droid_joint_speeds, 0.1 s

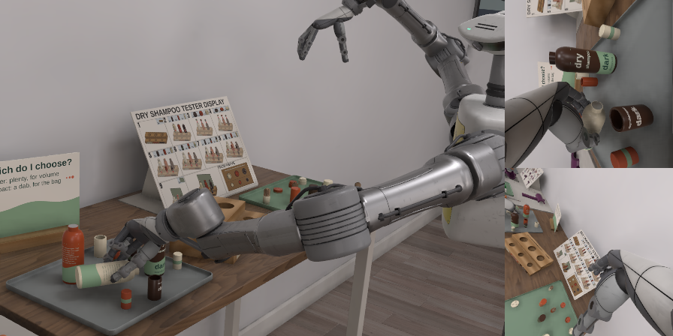R joints 61 99 -16 119 105 -87 32, 500 -398 1276, 0 0 -100, 97 24 0, 104, tips 9 -10 133, 25 112 135, 6 113 135, -11 113 131. L joints 59 69 -81 99 17 -33 23, 765 364 893, 54 45 -71, -64 77 0, 37, tips 14 -24 134, 26 -77 135, 7 -77 135, -11 -45 63. Torso joints 681. Base. Camera 213 1503 1497, 23 -93 -28, -96 -26 7

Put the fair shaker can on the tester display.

[0.00, 0.00, 0.00, 0.00, 0.00, 0.00, 0.00, 0.00, 0.000, 0.000, 0.000, 0.000, 0.000, 0.000, 0.000, 0.000, 0.000, 0.000, 0.000, 0.000, 0.25, 0.14, -0.06, 0.16, 0.32, -0.08, -0.15, 0.79, 0.000, 0.000, 0.000, 0.000, 0.000, 0.000, 0.000, 0.000, 0.000, -0.005, -0.005, -0.010, 0.000, 0.000, 0.000, 0.00]
